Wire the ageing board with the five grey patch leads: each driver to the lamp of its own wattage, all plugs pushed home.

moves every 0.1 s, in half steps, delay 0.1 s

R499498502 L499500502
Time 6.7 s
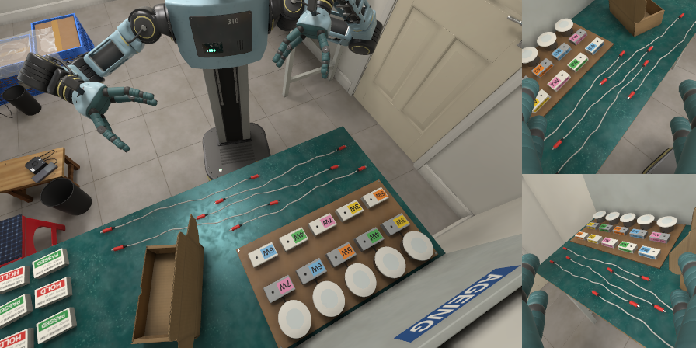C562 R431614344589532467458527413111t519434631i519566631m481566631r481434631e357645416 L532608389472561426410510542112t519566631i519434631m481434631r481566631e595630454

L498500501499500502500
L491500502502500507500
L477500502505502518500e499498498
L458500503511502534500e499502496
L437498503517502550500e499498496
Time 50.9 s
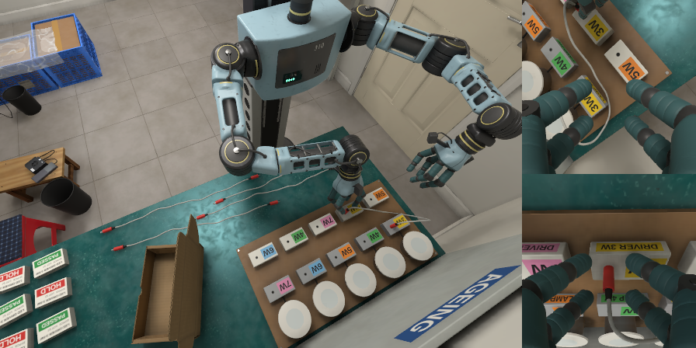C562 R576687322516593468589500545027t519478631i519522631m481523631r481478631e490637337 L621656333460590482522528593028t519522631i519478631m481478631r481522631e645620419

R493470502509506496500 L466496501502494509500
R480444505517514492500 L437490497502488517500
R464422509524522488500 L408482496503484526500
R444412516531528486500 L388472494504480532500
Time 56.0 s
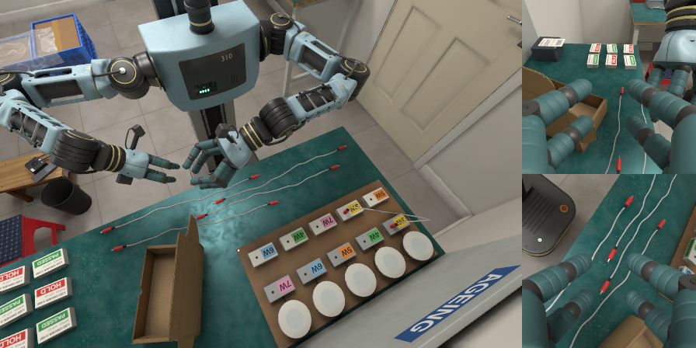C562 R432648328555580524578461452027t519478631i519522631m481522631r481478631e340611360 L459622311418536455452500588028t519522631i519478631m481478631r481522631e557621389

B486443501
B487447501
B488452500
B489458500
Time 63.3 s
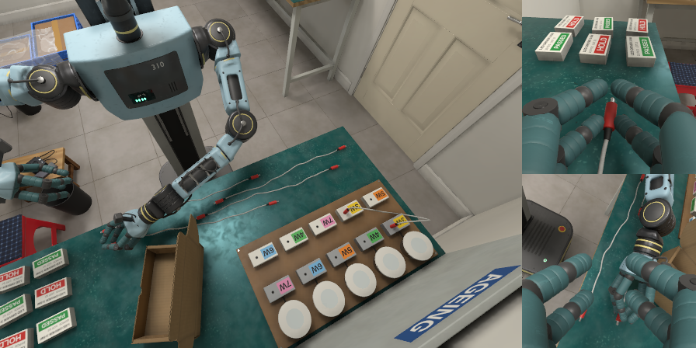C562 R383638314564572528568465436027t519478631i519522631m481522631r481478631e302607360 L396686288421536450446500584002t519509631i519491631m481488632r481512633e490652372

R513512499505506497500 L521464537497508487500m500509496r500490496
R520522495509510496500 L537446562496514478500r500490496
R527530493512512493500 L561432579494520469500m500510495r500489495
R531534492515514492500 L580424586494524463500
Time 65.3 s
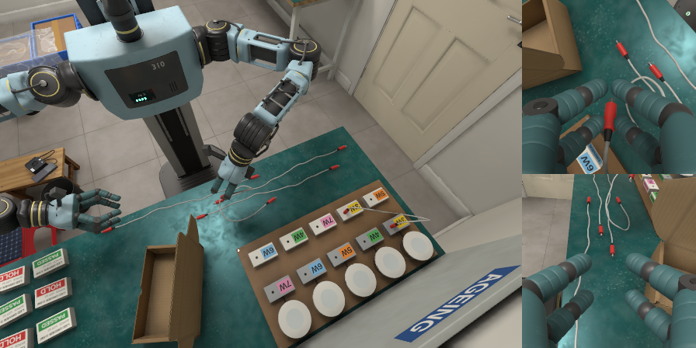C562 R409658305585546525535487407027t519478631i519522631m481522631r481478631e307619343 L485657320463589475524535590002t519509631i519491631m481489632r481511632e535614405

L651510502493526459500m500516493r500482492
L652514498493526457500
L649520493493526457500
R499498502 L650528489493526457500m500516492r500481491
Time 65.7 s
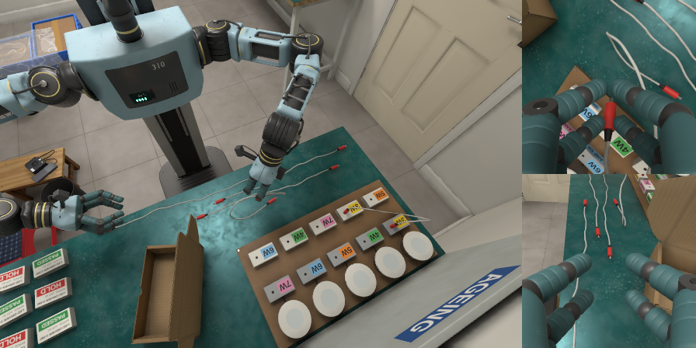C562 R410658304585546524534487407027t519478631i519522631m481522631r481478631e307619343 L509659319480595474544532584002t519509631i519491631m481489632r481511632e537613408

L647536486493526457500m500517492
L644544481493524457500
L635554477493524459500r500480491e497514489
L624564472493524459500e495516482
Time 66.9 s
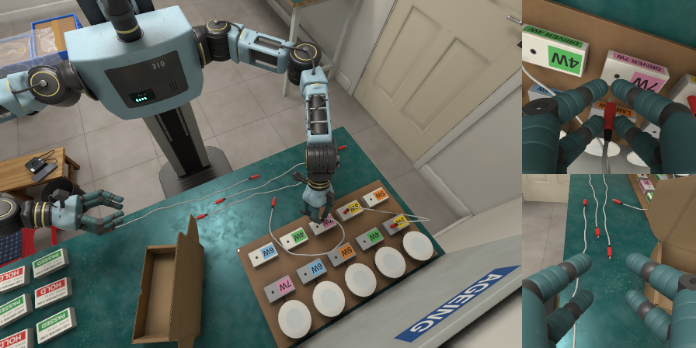C562 R410658304585546524533487407027t519478631i519522631m481522631r481478631e307619343 L549677310514593467574512566002t519509631i519491631m481489632r481511632e536619404

Lm500520490r500478488
Lr500477488
hold
hold
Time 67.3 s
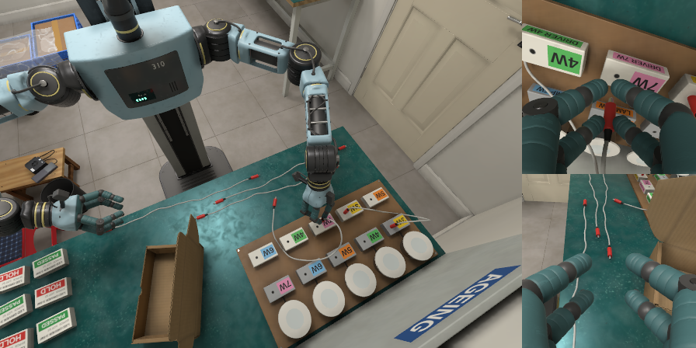C562 R410658304585546524534487407027t519478631i519522631m481522631r481478631e307619343 L550677310514593467574512566002t519509631i519491631m481489632r481511632e536619404

L499500502
Lm500521489r500476487
hold
hold
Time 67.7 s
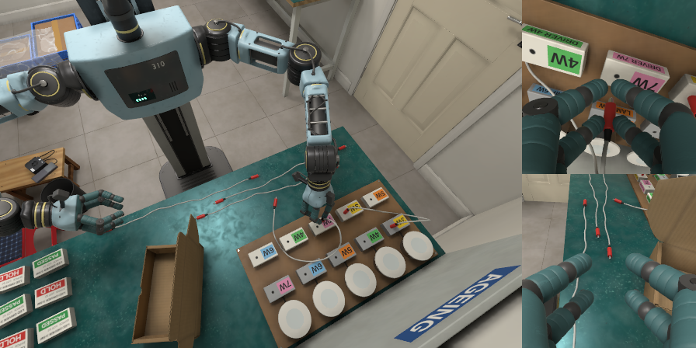C562 R410658304585546524534487407027t519478631i519522631m481522631r481478631e307619343 L550677310514593467574512566002t519509631i519491631m481489632r481511632e535619404

Lm500522489
hold
L499500502m500522489r500475487
L499518502498500493500m500522488r500475486
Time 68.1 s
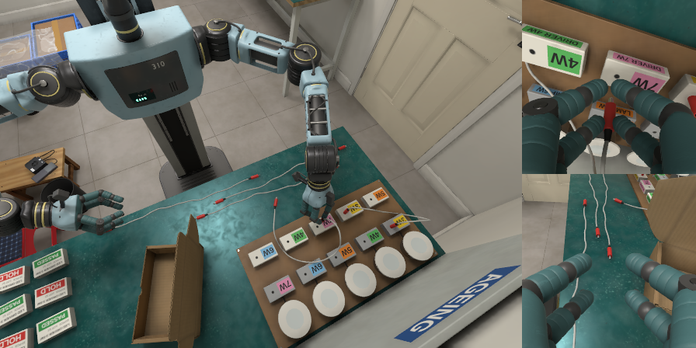C562 R410658304585546524534487407027t519478631i519522631m481522631r481478631e307619343 L550677310514593467574512566002t519509631i519491631m481489632r481511632e535619404

L501540502495498486500m500523488
L501552504494498486500
L499550504r500474486
L499542504497500495500m500523488
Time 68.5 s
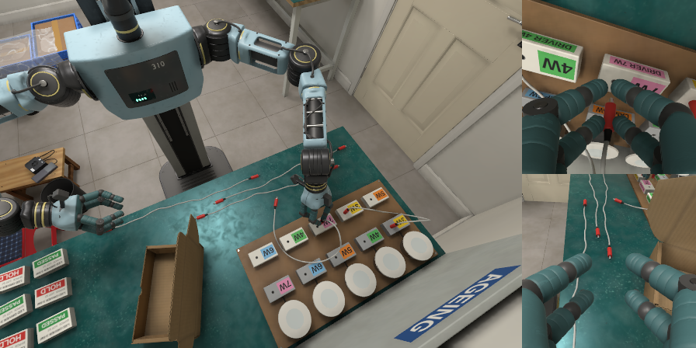C562 R410658304585546524534487407027t519478631i519522631m481522631r481478631e307619343 L550684310520592465574509566002t519509631i519491631m481489632r481511632e536621405

L499532502m500524487r500474485
L499526502
L499522502
L499516502
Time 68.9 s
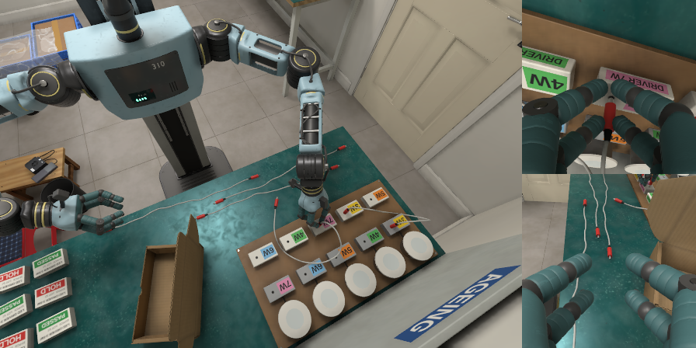C562 R410658304585546524533487407027t519478631i519522631m481522631r481478631e307619343 L550689310521591464575509566002t519509631i519491631m481489632r481510631e536623405

Lm500525486r500474485
hold
Lr500474485
hold
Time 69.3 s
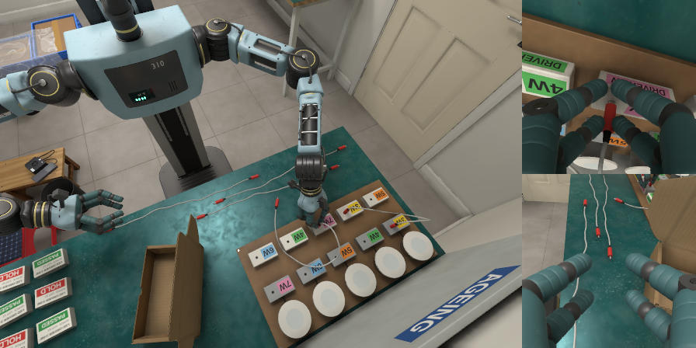C562 R409658305585546524534487407027t519478631i519522631m481522631r481478631e307619342 L550689310521591464575509566002t519509631i519491631m481489632r481510631e535623404

Lm500526486r500473485
hold
Lm500527485
L501506502502502501500t500498499i500502499m500513494r500488494
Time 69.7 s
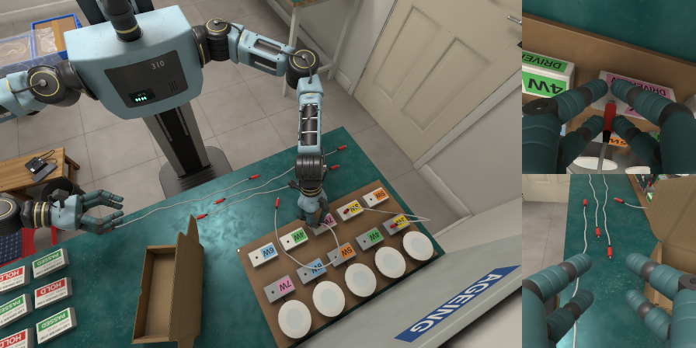C562 R409658305585546524534487407027t519478631i519522631m481522631r481478631e307619342 L550689310521591464575509566002t519509631i519491631m481489632r481510631e535623404

L501504502502508501500t500495498i500507497m500510496r500491496
L503502505502512501500
L501500502501504502500t500500499i500501499m500506498r500495498
L499492502504494501500t500506500i500494500m500500499r500501499
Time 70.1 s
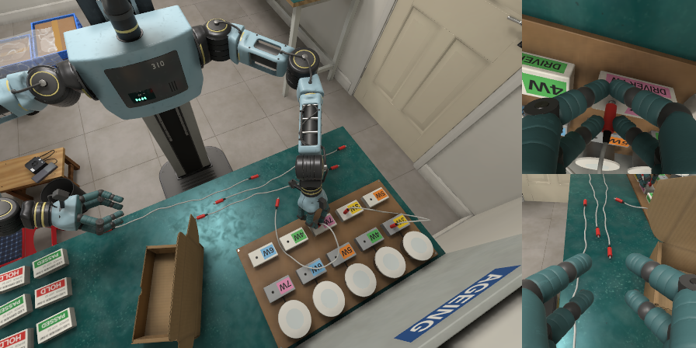C562 R410658304585546524533487407027t519478631i519522631m481522631r481478631e307619342 L550689310520591464577508563000t519507630i519494630m481488632r481511631e536624405

L501476498513492497500t500509501i500491501m500496500r500504500
L501464498520494495500m500496499r500504500
L501466498516498494500r500504500e487478465
Lr500502500
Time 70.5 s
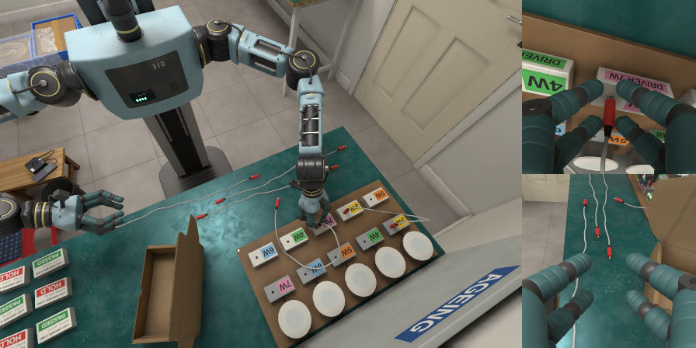C562 R410658304585546524533487407027t519478631i519522631m481522631r481478631e307619343 L550686309522593470575503566013t519515631i519486631m481485631r481515631e534621401

L499490502
hold
hold
L501504502t500497500i500503500m500501500r500498500
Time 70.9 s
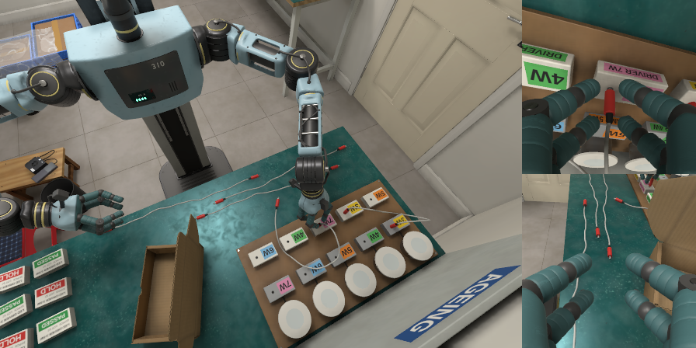C562 R410658304585546524534487407027t519478631i519522631m481522631r481478631e307619343 L550684310524593473575500566015t519516631i519485631m481484631r481516631e534620400

L504506501t500495500i500505500m500504500r500495500
L504508501t500495500i500505500
Lt500495500i500505500m500504500r500495500
Lt500495500i500505500m500504500r500495500
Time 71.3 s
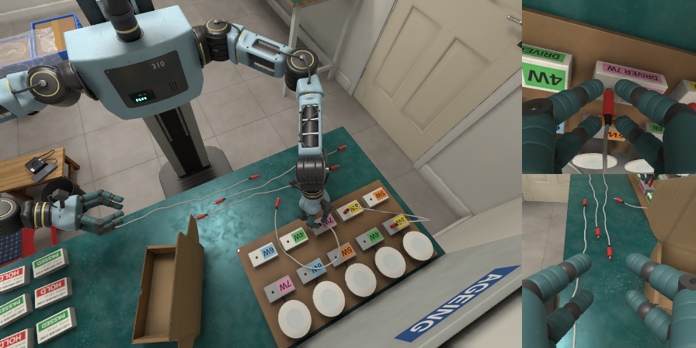C562 R410658304585546524533487407027t519478631i519522631m481522631r481478631e307619343 L551685309524593473575500566006t519511631i519489631m481487631r481512631e533621400

Lt500495500i500505500m500504500r500495500
Lt500495500i500505500m500504500r500495500
Lt500497499i500504499m500503499r500496499
Lt500494497i500509496m500509497r500491496
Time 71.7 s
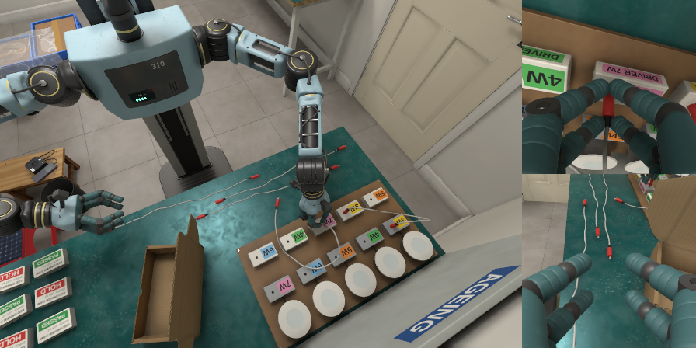C562 R410658304585546524534487407027t519478631i519522631m481522631r481478631e307619343 L551686309524593473575500566000t519505631i519494632m481490631r481508631e533621400

Lt500490495i500515493m500514494r500485493
L499502502i500515493m500515494r500485493
L499506502
L499512502m500514494
L499518504
L499522504
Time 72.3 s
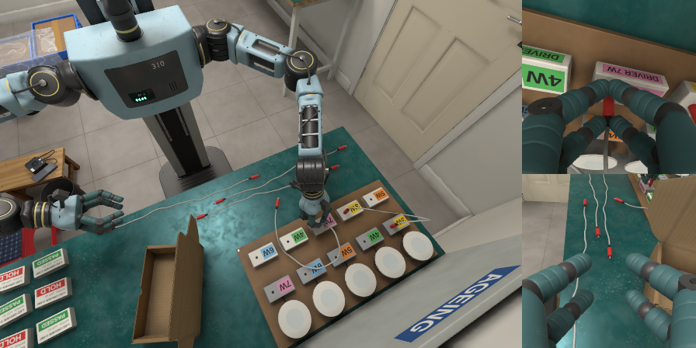C562 R409658305585546524533487407027t519478631i519522631m481522631r481478631e307619342 L550686309524593472575500566000t519505631i519494631m481491631r481508631e533621400

L499526504
L501528504
L501526502
hold
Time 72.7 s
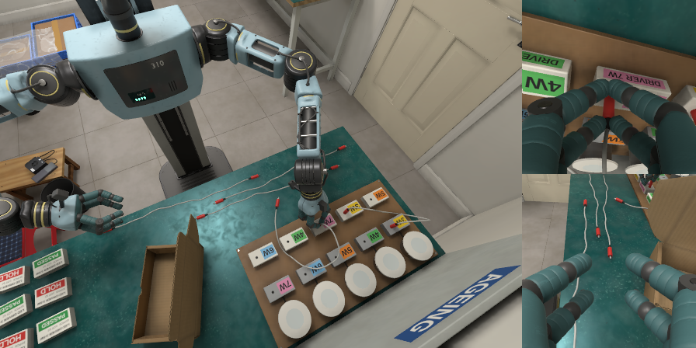C562 R409658305585546524534487407027t519478631i519522631m481522631r481478631e308619342 L550688310525593472575500566000t519505631i519494631m481490631r481508631e533622400

hold
L501514502t500493497i500512494m500511495r500488495
L501502502t500503499i500501497m500502498r500499498
L501494502t500513500i500488499m500491500r500510500
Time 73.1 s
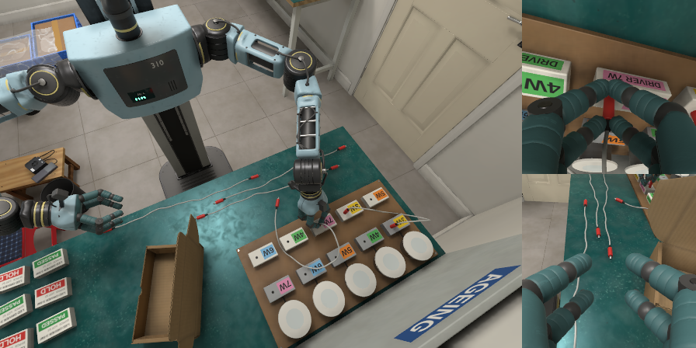C562 R409658305585546524533487407027t519478631i519522631m481522631r481478631e308619342 L550688310525593472575500566000t519505631i519494631m481490631r481508631e533622400

L501490502t500516500i500484500m500488500r500514500
L499488502m500487501r500515501
Lm500493501r500509501
Lr500503500
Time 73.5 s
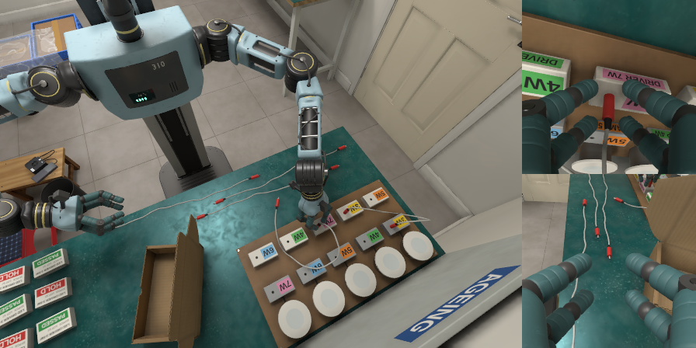C562 R410658304585546524533487407027t519478631i519522631m481522631r481478631e307619343 L550687309524593473575500566025t519521631i519480631m481479631r481521631e534621400

hold
hold
Lm500501500
L499496502
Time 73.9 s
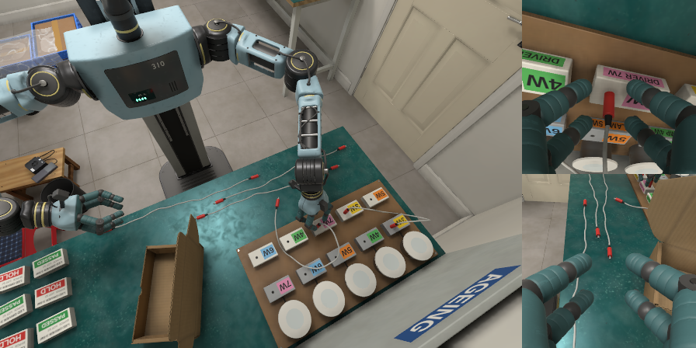C562 R410658304585546524533487407027t519478631i519522631m481522631r481478631e307619343 L550687309524593473575500566028t519522631i519478631m481477631r481522631e533621400

R502498509500498500500 L499484504501498504500
R506498516500496500500 L497466503502494509500
R512500530502492501500 L491432502504488518500
R519500545502490499500 L477406502506484524500
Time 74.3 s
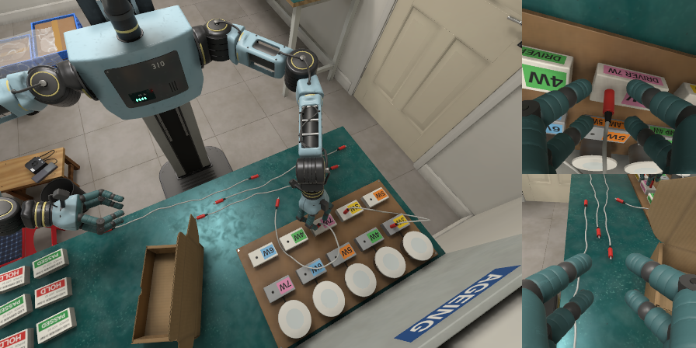C562 R411658306585546526535487407027t519478631i519522631m481522631r481478631e307619342 L550682310521594474573502568028t519522631i519478631m481478631r481522631e533620400

R522500556504486499500 L449396503508482531500e490462485
R525498561504484499500 L420402503507480535500e489460480
R526498563504484501500 L393428504508480538500
R527498561502484501500 L375454503508478538500
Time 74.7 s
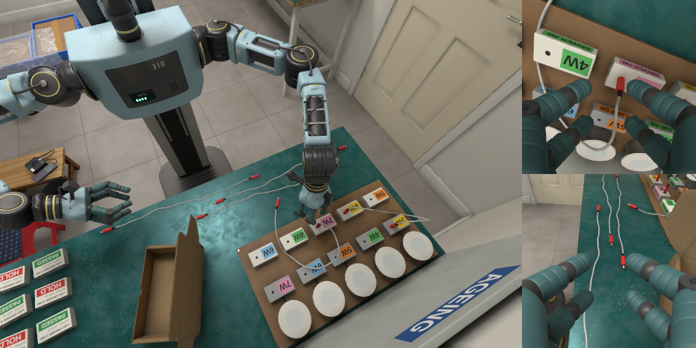C562 R414658314583545532541489410027t519478631i519522631m481522631r481478631e308620341 L542668310508597479566511575028t519522631i519478631m481478631r481522631e532614398

R527498561502484501500 L366480505508478538500
R526498557502486499500 L368494505509480536500
R520498547502488499500 L391500505507484529500
R515498535502492501500 L420500505506488522500
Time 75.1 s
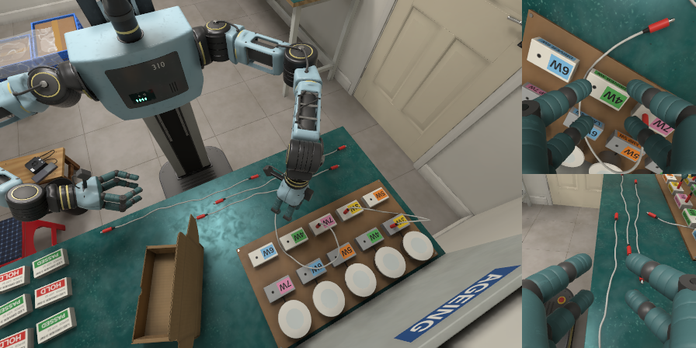C562 R418658323580545540549490413027t519478631i519522631m481522631r481478631e309622340 L521665310492598483554519582028t519522631i519478631m481478631r481522631e531614396

R508498523502494501500 L453500504
hold
hold
hold
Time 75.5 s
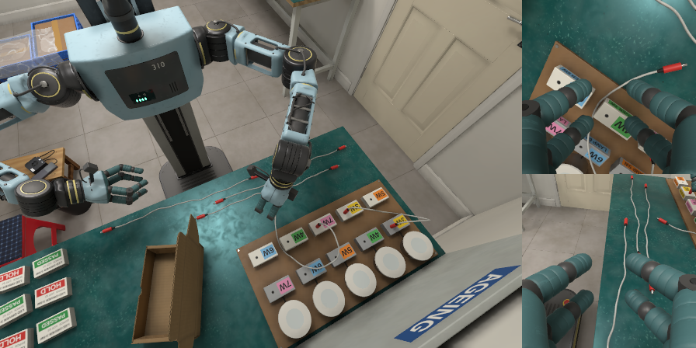C562 R420658327579545543551491415027t519478631i519522631m481522631r481478631e310622339 L513665311485598485549520585028t519522631i519478631m481478631r481522631e531615395

R499500502
hold
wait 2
B501505500
L499498504 B504513500
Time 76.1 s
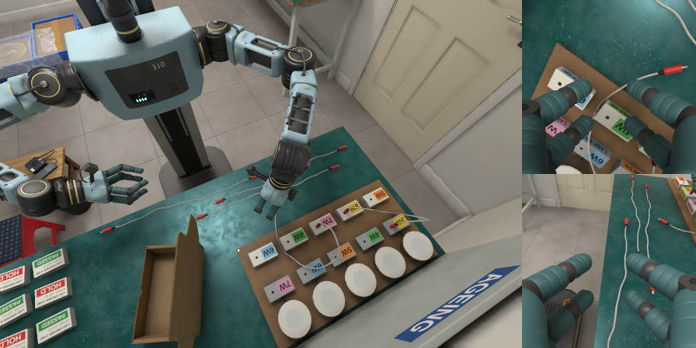C562 R420658327579544543551491415027t519478631i519522631m481522631r481478631e310622339 L513665311485598485549520585028t519522631i519478631m481478631r481522631e531615395

B507524500
B509533500
B512542501
B514549501
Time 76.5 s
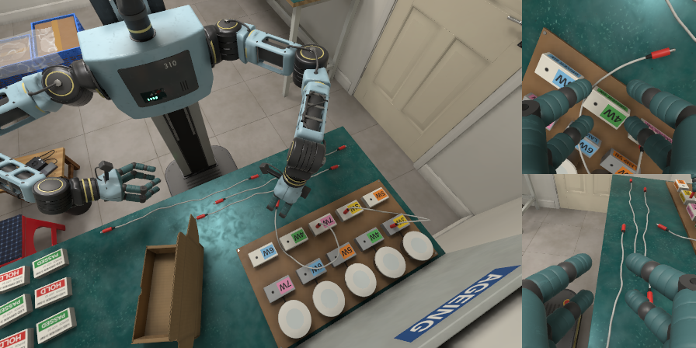C562 R433658329579544543551491415027t519478631i519522631m481522631r481478631e324623341 L526665314485598485549521585028t519522631i519478631m481478631r481522631e545615398

B516555501
L499500502 B517560500
B518565500
B519567501
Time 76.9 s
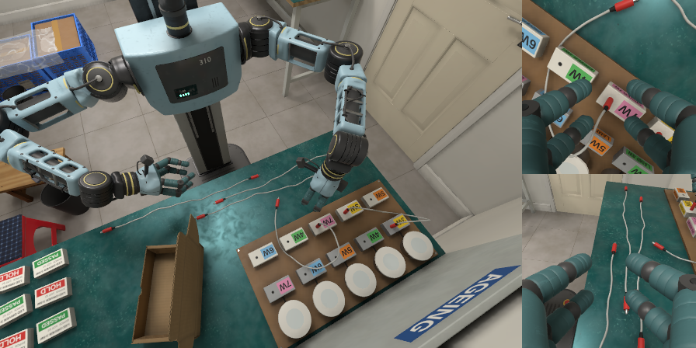C562 R462658335579544543552491415027t519478631i519522631m481522631r481478631e349623346 L556665319485598485548521585028t519522631i519478631m481478631r481522631e570615403

B519568501
B519568501
B519566501
B518563501
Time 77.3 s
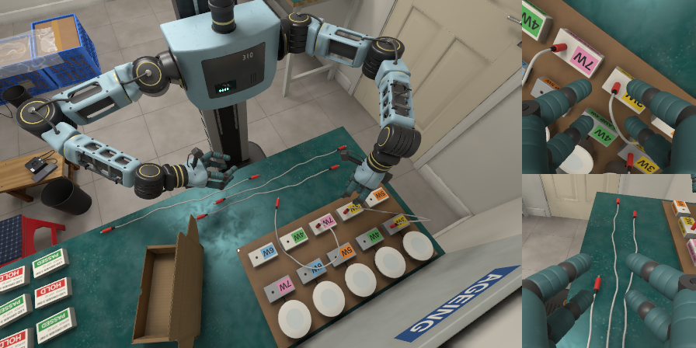C562 R489658340578544543552491415027t519478631i519522631m481522631r481478631e378622352 L582665325485598485548521585028t519522631i519478631m481478631r481522631e599615409

B516558500
B515552500
B513544501
B510536501
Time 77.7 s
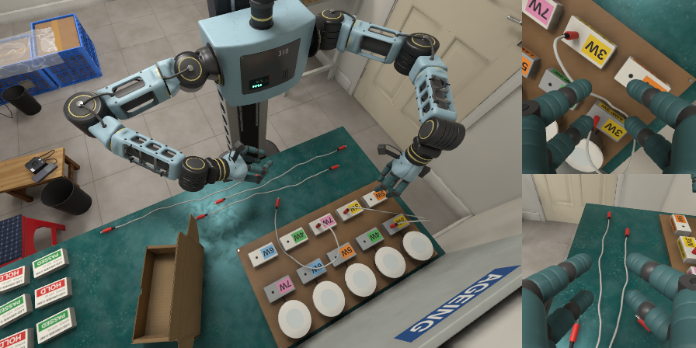C562 R514658345578545543552491415027t519478631i519522631m481522631r481478631e401622356 L607665330484598485548521585028t519522631i519478631m481478631r481522631e622615414

B508528500
B505519500
B503509500
hold
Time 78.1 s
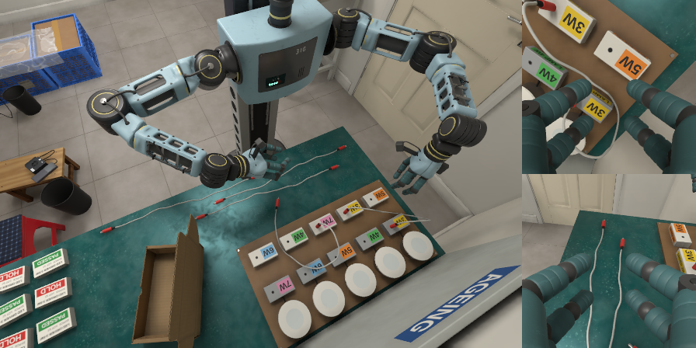C562 R521658347578545543552491415027t519478631i519522631m481522631r481478631e410622358 L614665332484598485548521585028t519522631i519478631m481478631r481522631e631615416

hold
hold
hold
L503500503
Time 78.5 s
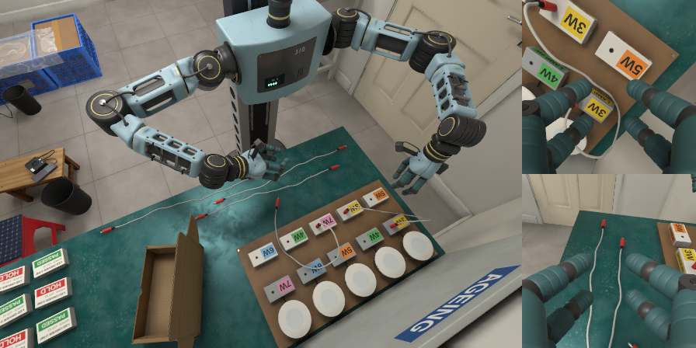C562 R520658346578544543552491415027t519478631i519522631m481522631r481478631e410622358 L613665331485598485548521585028t519522631i519478631m481478631r481522631e631615416

hold
hold
hold
R510506501500494500500 L484498504501498504500
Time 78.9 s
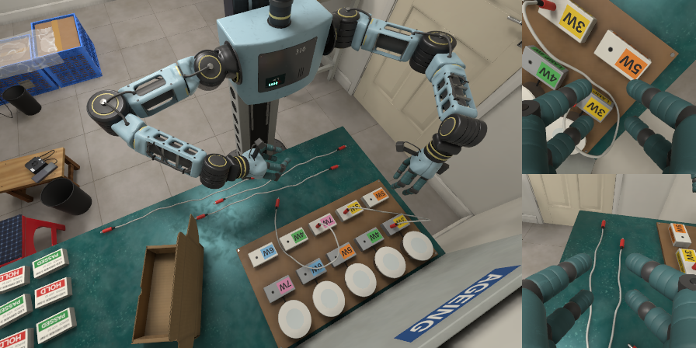C562 R520658346578544543552491415027t519478631i519522631m481522631r481478631e410622358 L613665331485598485548521585028t519522631i519478631m481478631r481522631e631615416

R526514497502488501500 L465496505502494509500
R544534485504478501500 L432494504503488519500
R552556469506468502500 L401490504505484526500
R545576448508458502500 L376488506507480535500
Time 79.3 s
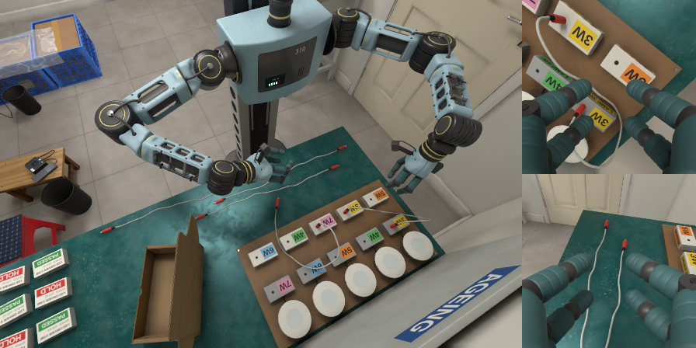C562 R525662344573544552560493421027t519478631i519522631m481522631r481478631e417631350 L605664332478596485542523588028t519522631i519478631m481478631r481522631e630616415

R531586432510454503500 L361484508508478538500e490510483
R507588421510452503500 L356480510508476539500e492510485
R487586418508452502500 L354476512507476541500e490508483
R467576416508452502500 L358474511507478541500
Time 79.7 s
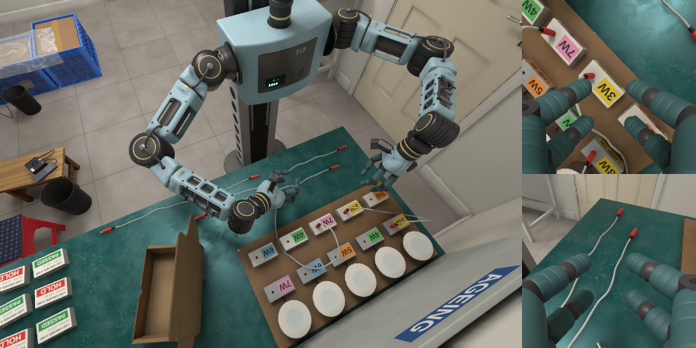C562 R527678330555540574581497441027t519478631i519522631m481522631r481478631e436644340 L579661333459590485523526594028t519522631i519478631m481478631r481522631e629617413

R455566423508454502500 L366476511508478539500
R454546440506464502500 L390480509508482533500
R462528458504472501500 L419484507506486524500
R475512479 L453490506502492515500
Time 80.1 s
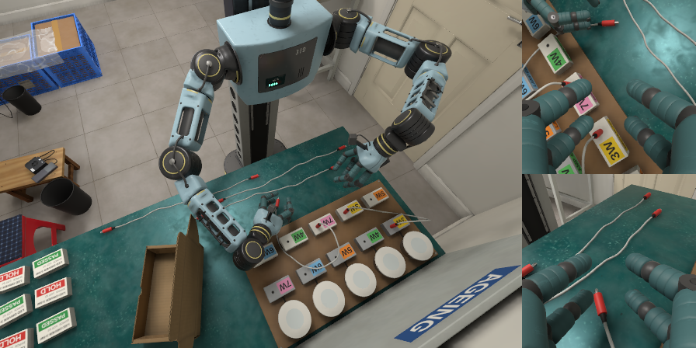C562 R521685321540537584590500457027t519478631i519522631m481522631r481478631e453647335 L563658334447583484511525596028t519522631i519478631m481478631r481522631e627619410

hold
L491496504
R498498501
hold
